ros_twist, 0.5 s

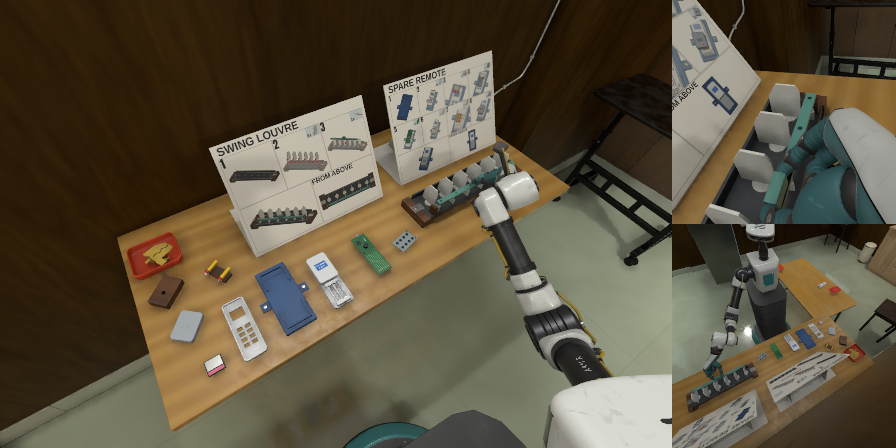R 624 -543 87, 67 5 -74, 7 -100 0, 15, tips 15 25 124, 15 66 126, 6 45 63, -10 42 56, -22 41 51. Base. Camera 208 159 768, 53 -29 -79, -46 -89 1

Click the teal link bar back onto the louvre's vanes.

twist: {linear: {x: 0.001, y: 0.001, z: -0.016}, angular: {x: 0.01, y: -0.02, z: 0.00}}
gripper: {position: 0.000}
thumb: {thumb_x: 0.000, thumb_y: 0.000, thumb_z: 0.000}
index: {index_x: 0.000, index_y: 0.000, index_z: 0.000}
middle: {middle_x: 0.000, middle_y: 0.000, middle_z: 0.000}
ring: {ring_x: 0.000, ring_y: 0.000, ring_z: 0.000}
little: {little_x: 0.000, little_y: 0.000, little_z: 0.000}
cmd_vel: {linear: {x: 0.000, y: 0.000}, angular: {z: 0.000}}
